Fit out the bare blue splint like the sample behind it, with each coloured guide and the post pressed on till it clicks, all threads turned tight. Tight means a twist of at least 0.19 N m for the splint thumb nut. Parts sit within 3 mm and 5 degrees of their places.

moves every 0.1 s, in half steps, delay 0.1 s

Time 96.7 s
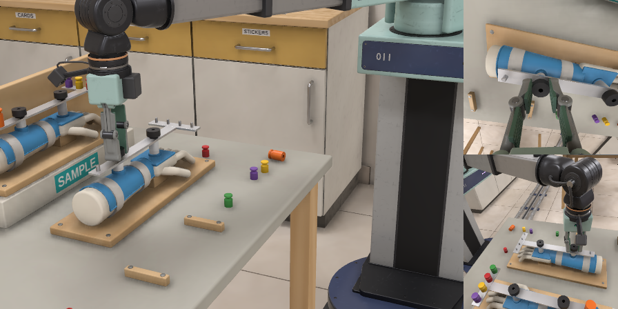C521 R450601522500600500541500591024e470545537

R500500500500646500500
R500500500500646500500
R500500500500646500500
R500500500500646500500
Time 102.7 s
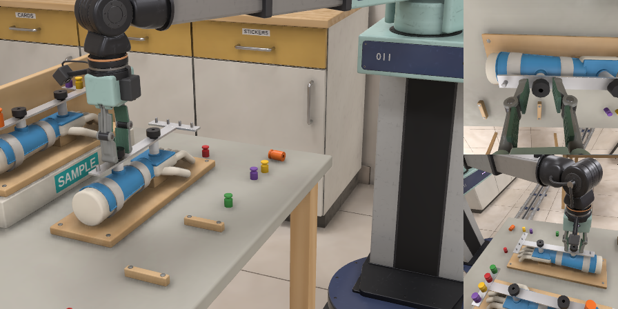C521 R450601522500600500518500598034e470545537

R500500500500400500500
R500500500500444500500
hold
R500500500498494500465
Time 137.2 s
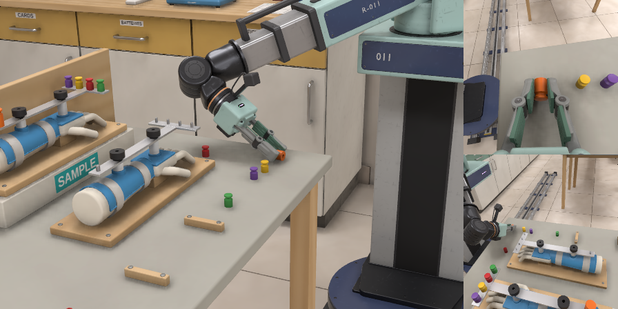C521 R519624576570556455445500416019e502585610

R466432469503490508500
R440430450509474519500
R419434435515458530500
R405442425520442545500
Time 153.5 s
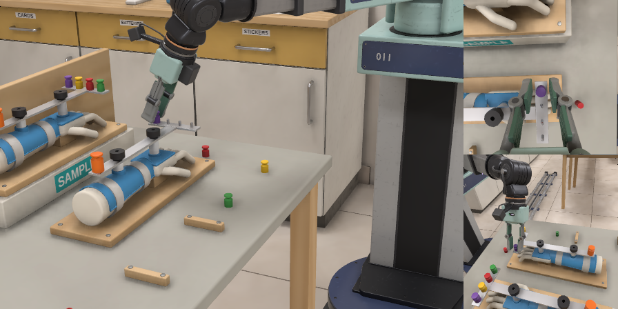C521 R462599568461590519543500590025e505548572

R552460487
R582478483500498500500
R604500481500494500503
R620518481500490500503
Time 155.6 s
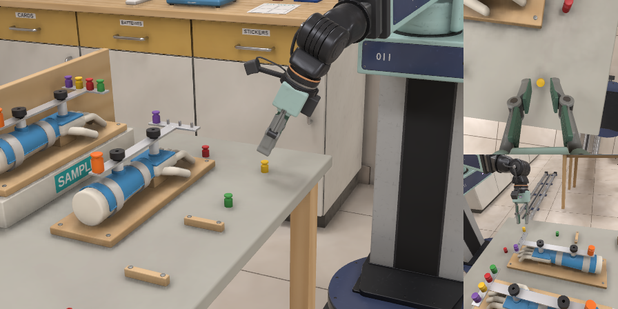C521 R515617561458590512527500596028e554562574

R490544502500498500500
R492542501
R492534501
R494522501
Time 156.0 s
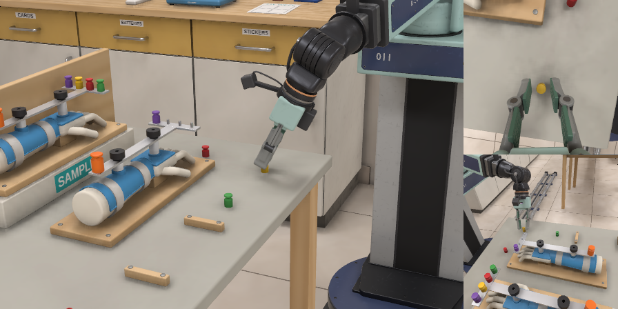C521 R513623561458590512527500596028e553568574

R496514501
hold
hold
hold
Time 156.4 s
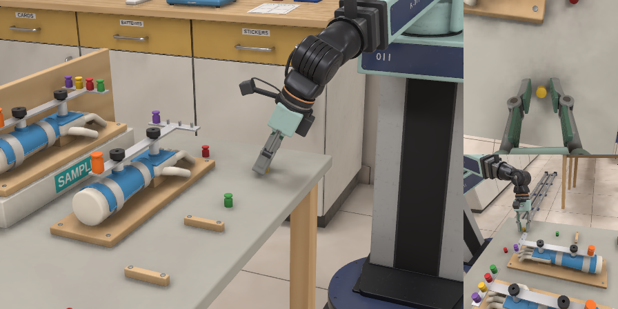C521 R513625561458590512526500596028e552569574

R500500500500500500472
hold
hold
hold
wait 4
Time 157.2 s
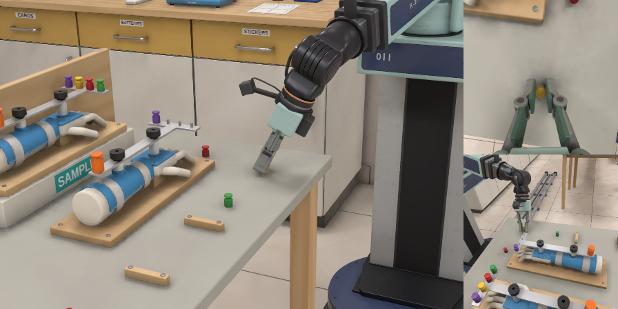C521 R513625561458590512526500596014e552569574

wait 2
R500484500
R496466501
R482442503500502500500
R460426505
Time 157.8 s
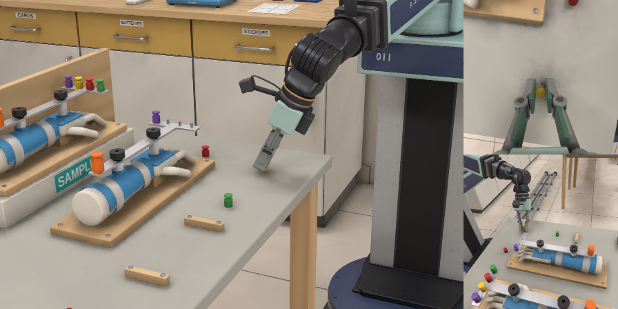C521 R513622561458590512527500596014e551565574

R428416509500506500500
R403414513500510500500
R389410516500514500500
R385410516502518502500
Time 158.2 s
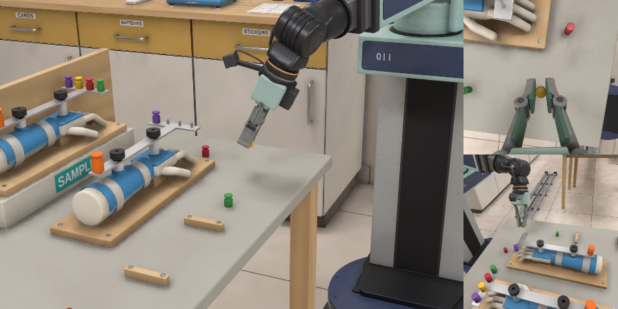C521 R501609562459590513530500595014e539554573

R381414515502518502500
R375426516502518502500
R375454516500516502500
R383482515500512502500
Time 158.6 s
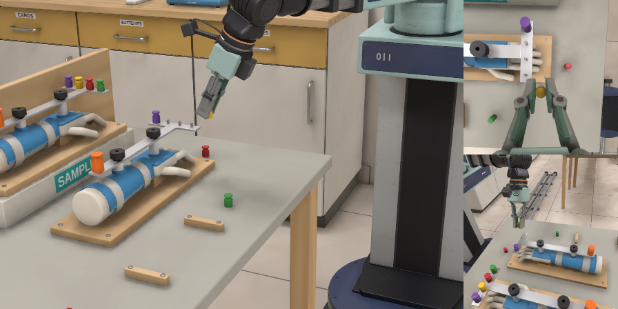C521 R482595564460590517539500592014e520544571

R413510511
R445522508
R474520503
hold
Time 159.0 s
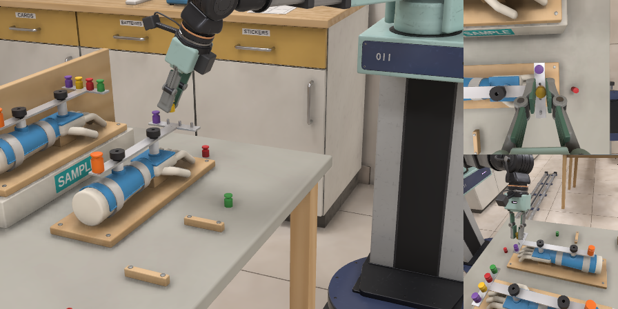C521 R468596566460590519543500590014e510546570

R498504500
hold
hold
R500502500
R502504500
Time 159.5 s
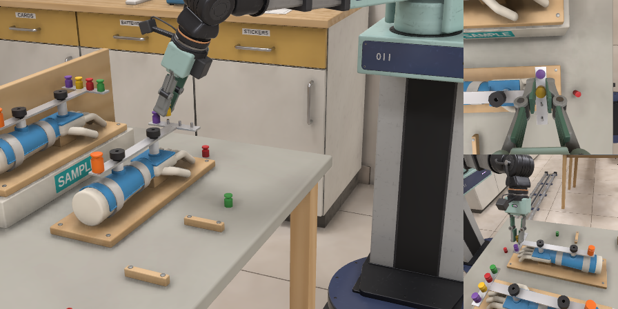C521 R467597566460590519543500590014e509546570

R502508500
R502512500
R500514500
R500514500
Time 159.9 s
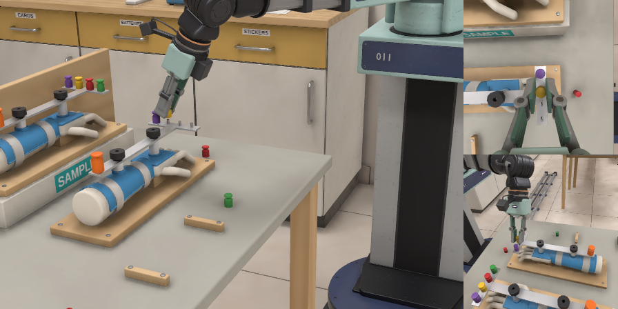C521 R467598566460590519543500590014e510548570

R500516500
R500516500
R500516500
R500516500
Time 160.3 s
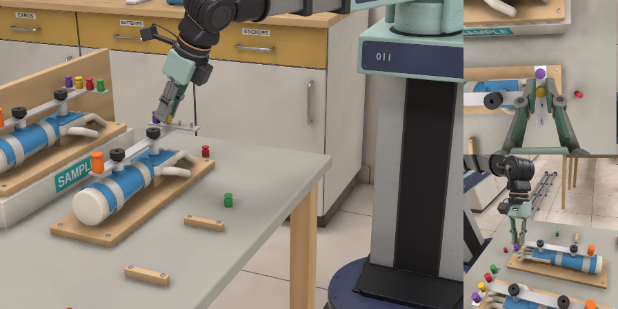C521 R467601566460590519543500590014e510550570

R500516500
R500520500
R500526500
R500530500
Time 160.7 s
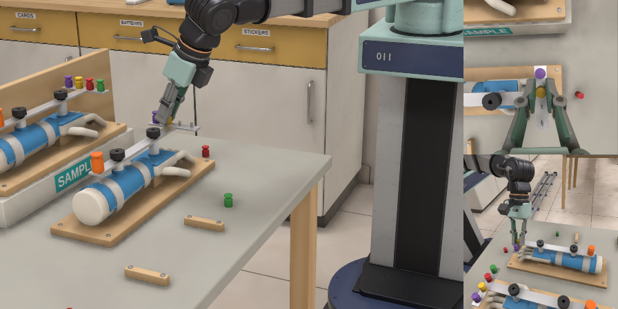C521 R467601566459589519543500590014e510550570

R498502498500500500500
R498500500500500498500
hold
hold
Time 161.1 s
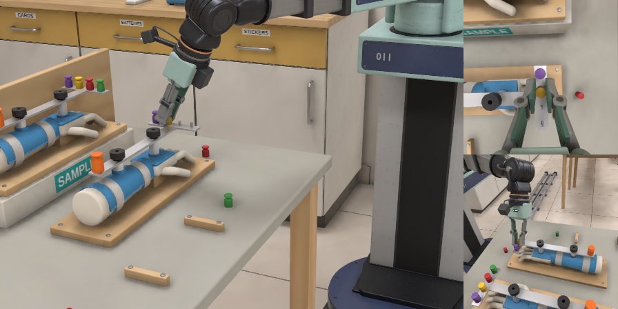C521 R467601566460589519543500590014e510550570

hold
hold
R500498500500500498500
R500496500
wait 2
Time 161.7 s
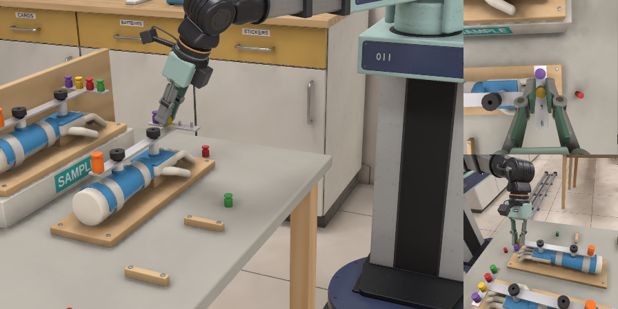C521 R467601566461590519543500590014e509550570

R500500500
hold
hold
hold
R500500500500500500511
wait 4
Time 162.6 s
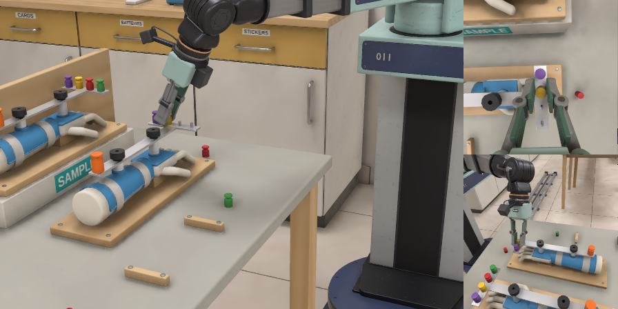C521 R467601566460590519543500590025e509550570

hold
R506484497
R511466496
R521442492
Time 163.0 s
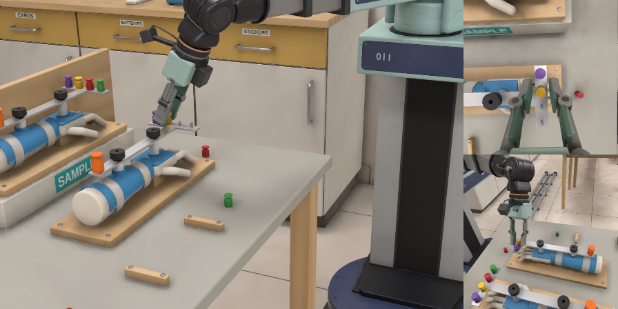C521 R468599566460590519543500590025e510548570

R530434497
R546466520
R561516548500500500503
R569562569500500500503
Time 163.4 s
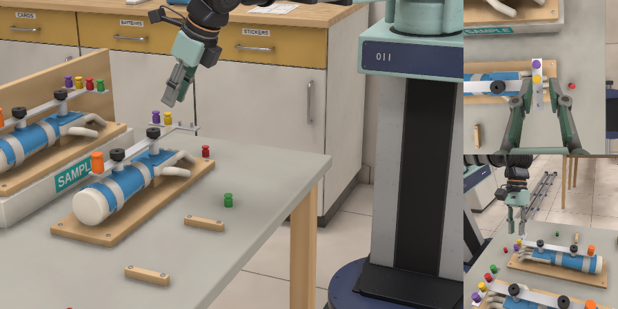C521 R474593568461590519543500590027e516543573

R568584573
R557594567
R544592555
R527576538
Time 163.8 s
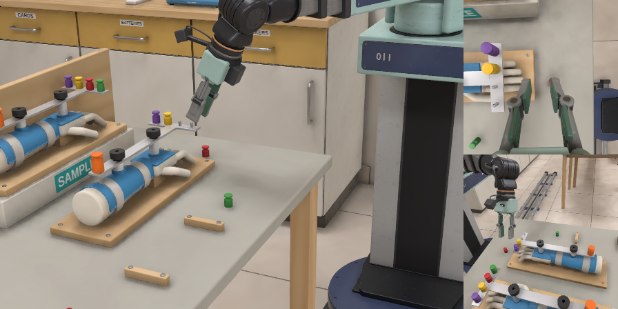C521 R484607579460590519543500590028e526555584

R514556524
R506532511
hold
hold
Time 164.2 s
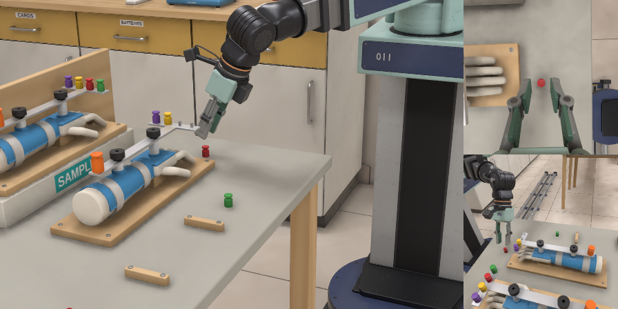C521 R486615582460590519543500590028e528561587

hold
hold
R498512500
R494526501
R492540503500502500500
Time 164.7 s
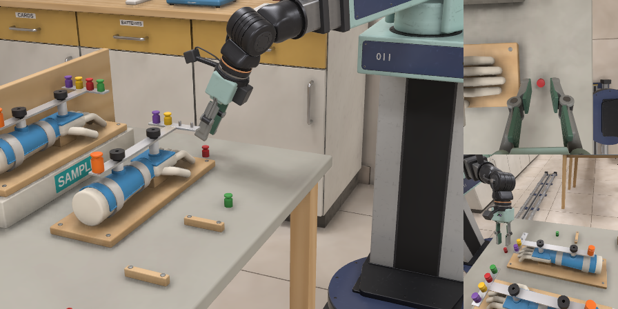C521 R485616582460590519543500590028e528562587

R491546504
R493542505
R492534503
R496522503
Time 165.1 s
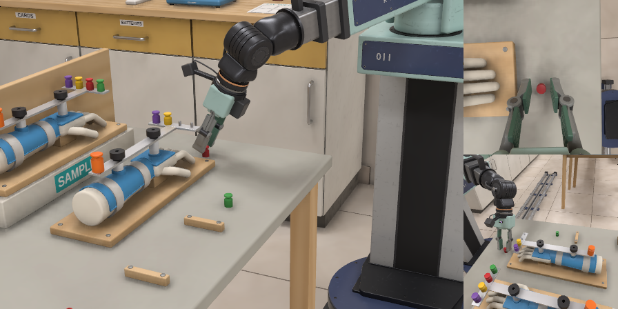C521 R484623583461590519544500590028e526568587

R496514501
hold
hold
hold
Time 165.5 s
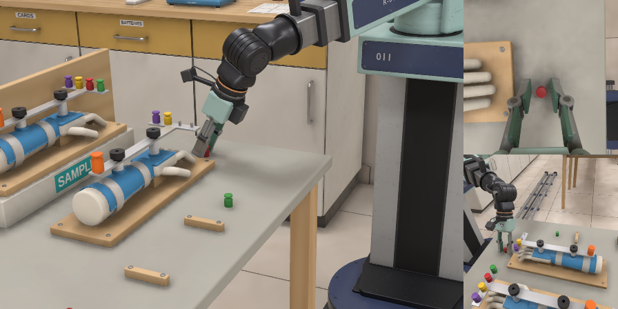C521 R484625583461590519544500590028e526569587

R500500500500500500472
hold
hold
hold
hold
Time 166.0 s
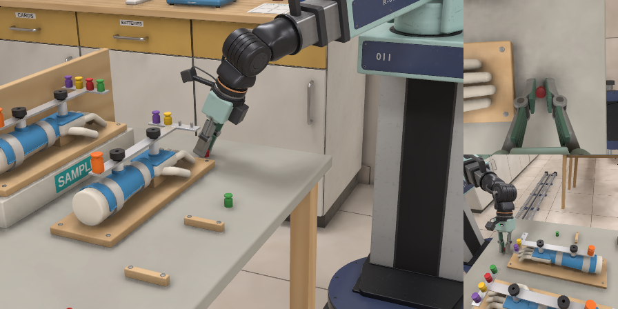C521 R484625583461590519544500590013e526569587

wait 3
R500486500
R500468500
R499444496
R496424491
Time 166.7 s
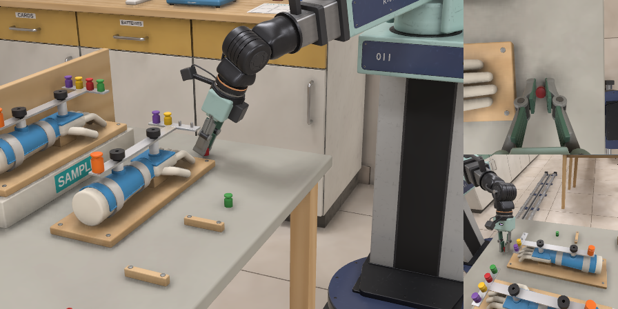C521 R484622583461590519544500590013e526566587

R488404480
R480392465
R468392447
R461402430
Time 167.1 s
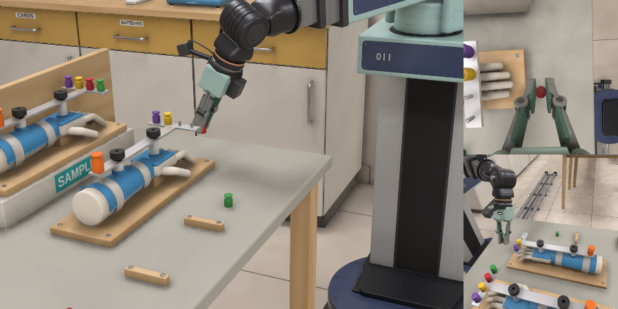C521 R482607580461590519544500590013e523553583

R455426419
R453452417
R462484436
R476508458
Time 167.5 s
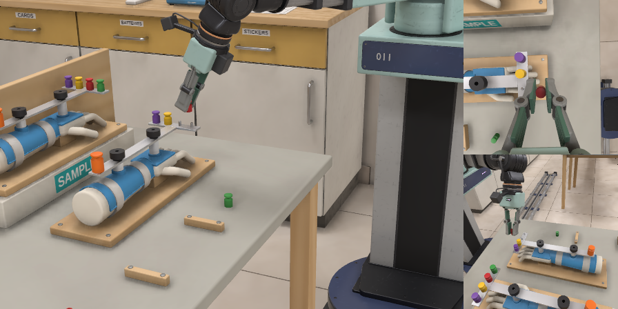C521 R475595567461590519544500590013e516545570

R490514479
R497510492
hold
hold
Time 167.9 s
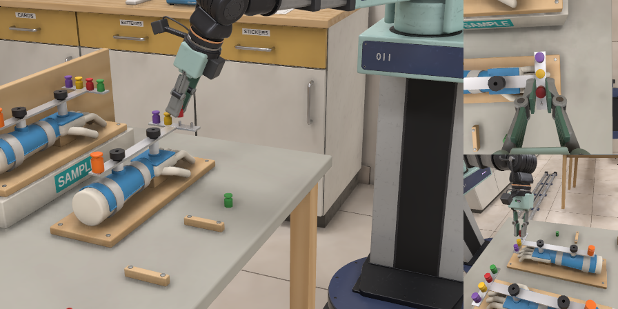C521 R473597563461590519544500590013e515546568

hold
R500502500
R500506500
R500508500
R500512500
R500514500
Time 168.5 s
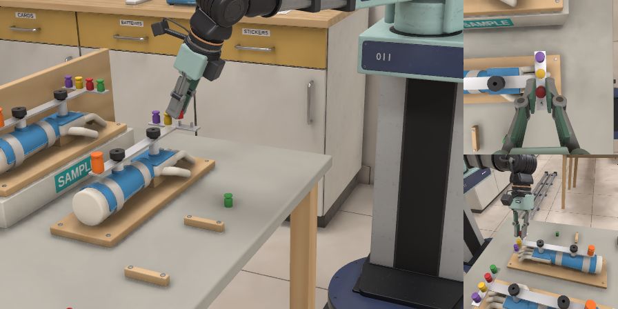C521 R473598563461590519544500590013e515547568

R500514500
R500514500
R500514500
R500516500
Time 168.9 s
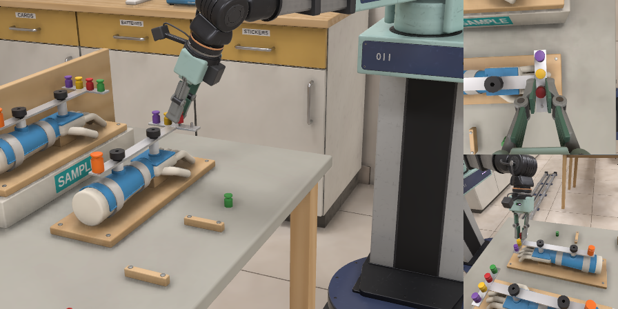C521 R473600563461590519544500590013e515549568

R500516500
R500516500
R500520500
R500526500
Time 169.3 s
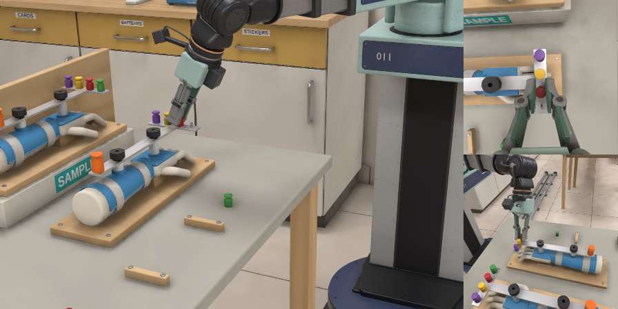C521 R473601563460590519544500590013e515550568

R500528500
R498502498500500500500
R498502498500500498500
hold
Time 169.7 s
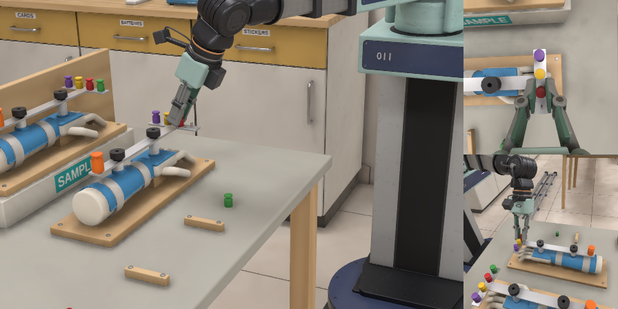C521 R473601563460590519544500590013e515550568

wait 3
R500500500
R500498500
hold
hold
R500498500500500500511
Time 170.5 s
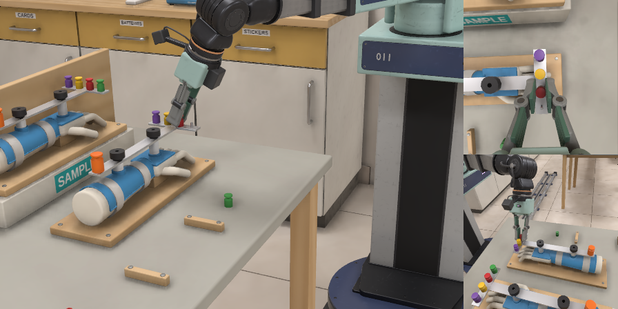C521 R473601563460590519544500590013e515550568

hold
hold
R500498500
hold
hold
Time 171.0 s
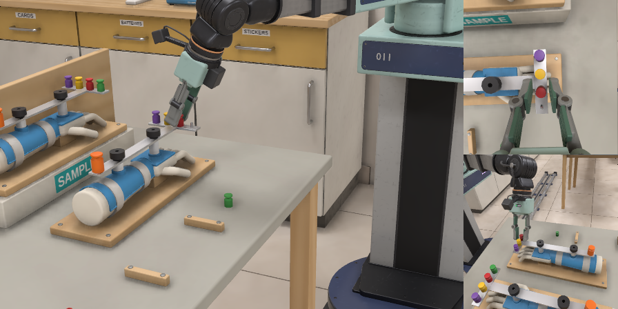C521 R473601563460590519544500590024e515549568

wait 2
R506486497
R511470492
R525450479500498500500
R538446465500496500500
R552470436500488500500
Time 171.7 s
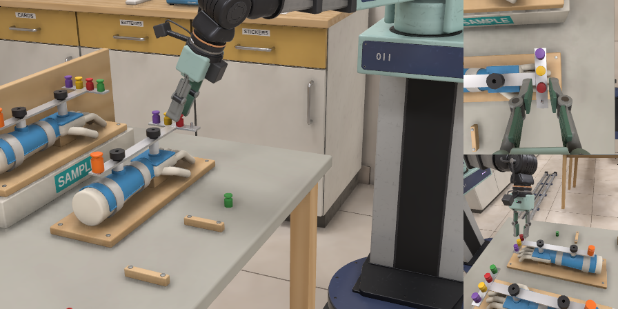C521 R475596561460590519543500590024e518544566

R559508410500480500503
R564538391500472500500
R565554385500466500500
R565560385500464500500
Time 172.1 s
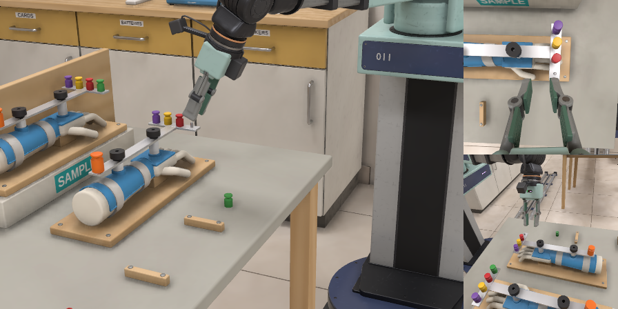C521 R485596547458590515533500594027e527547556

R563562387500464500500
R557568396500470500500
R545570413500476500500
R528564442
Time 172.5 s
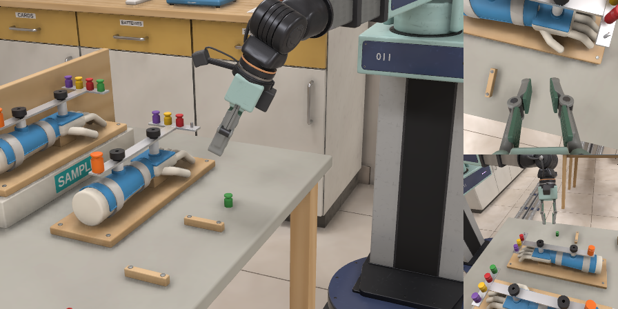C521 R495607530456589507515499599027e536556545

R512550467
R504532487
hold
hold
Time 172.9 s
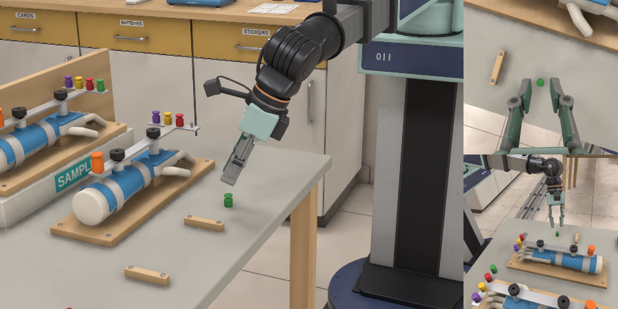C521 R498615524456589505510500599027e537562541

hold
hold
R496512501
R494526501
R490540500
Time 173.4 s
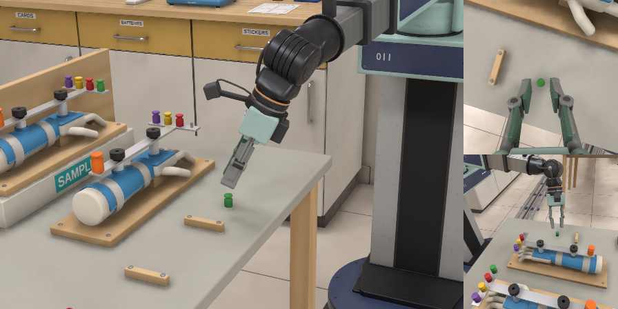C521 R498616524456590505510500599027e537563542

R490544500
R490540500
R492534501
R496522501
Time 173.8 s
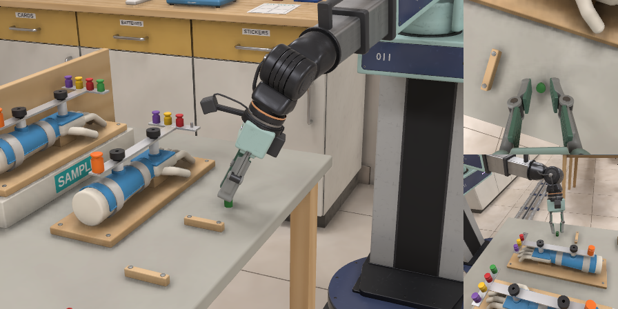C521 R496623524456590505510500599027e535569541

R498514500
hold
hold
hold
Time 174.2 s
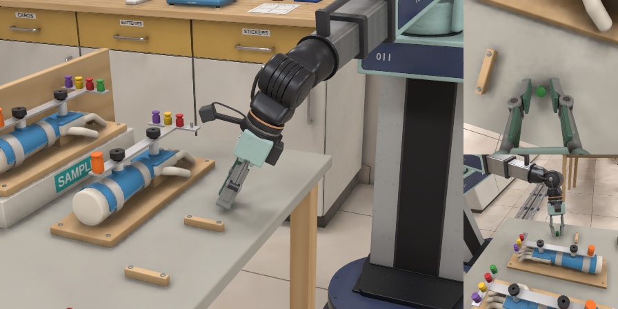C521 R496625524456590505510500599027e535570541

R500500500500500500473
hold
hold
hold
hold
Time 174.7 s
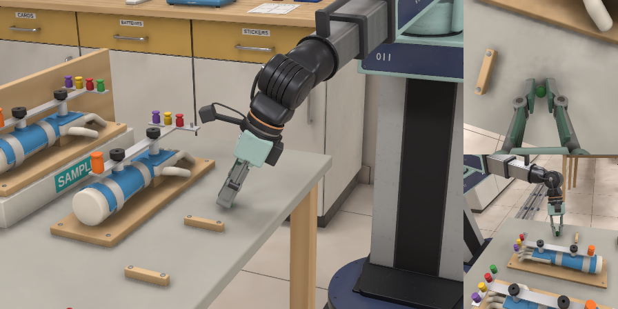C521 R496625524456590505510500599014e535570541

hold
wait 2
R500486500
R498470502
R496450511
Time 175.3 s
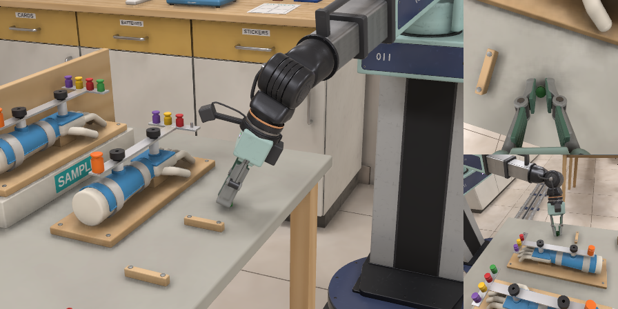C521 R496623524456590505510500599013e535569541

R490434524500502500500
R478426549498508500500
R468426573500518500500
R460430593500528500500
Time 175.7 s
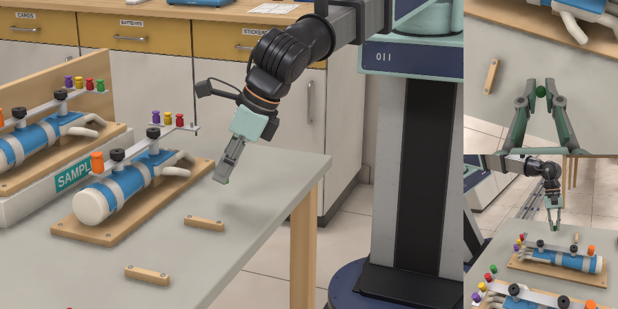C521 R493612530456590506514500599013e533559547

R457432601500534500500
R455434603500536500500
R455436603500536502500
R457444599502532502500
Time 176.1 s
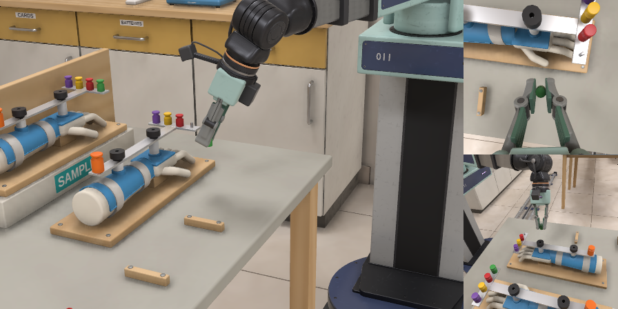C521 R485601547458590514533501595013e526550557

R459454591502526502500
R470476568
R479496544
R492508522
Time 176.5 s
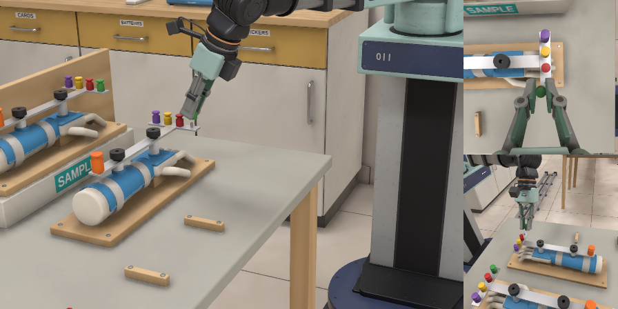C521 R479596559460590519543500590013e521546565

hold
hold
R500500500
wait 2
R500502500
R500504500
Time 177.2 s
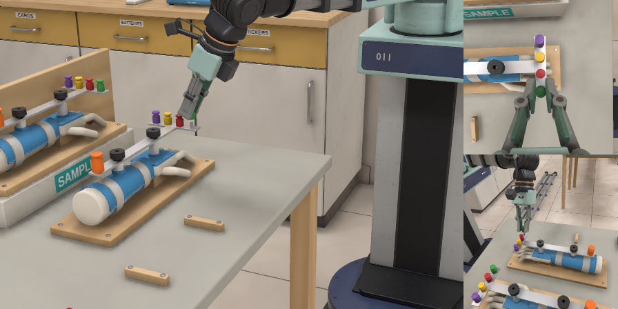C521 R479597560460589519543500590013e520546566

R500506500
R500510500
R500512500
R500514500
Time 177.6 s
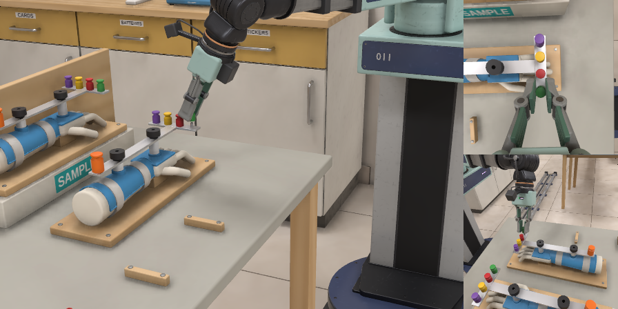C521 R479598560460589519543500590013e520548566

R500516500
R500516500
R500516500
R500516500
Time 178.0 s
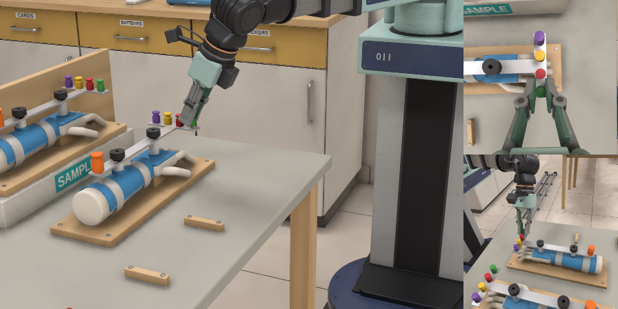C521 R479601560459589519543500590013e520550566

R500516500
R500518500
R500524500
R500526500
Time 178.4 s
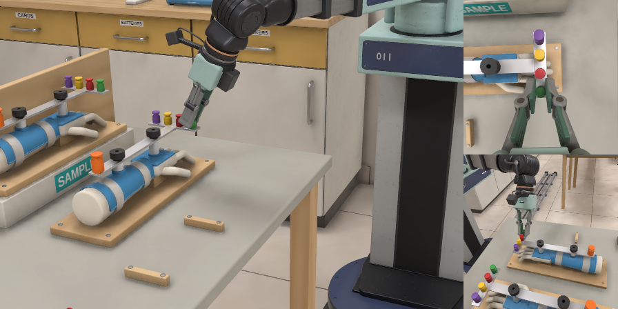C521 R479601560459589519543500590013e521550566

R500532500
R498502498
hold
R498502500
